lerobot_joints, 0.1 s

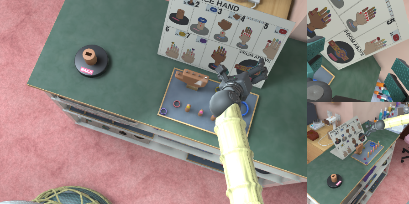R joints 145 40 28 104 68 33 28, 904 -324 215, 80 -3 -59, 43 -66 61, 112. Torso joints 510. Camera 387 -281 1343, 23 14 -96, 51 -86 0
{"j1.pos": 145.2, "j2.pos": 39.9, "j3.pos": 28.2, "j4.pos": 104.3, "j5.pos": 67.7, "j6.pos": 33.3, "j7.pos": 28.0, "grip.pos": 100, "t1.pos": 509.9}

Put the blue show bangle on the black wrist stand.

{"j1.pos": 143.1, "j2.pos": 42.3, "j3.pos": 31.2, "j4.pos": 102.7, "j5.pos": 74.9, "j6.pos": 40.2, "j7.pos": 36.4, "grip.pos": 100, "t1.pos": 510.2}
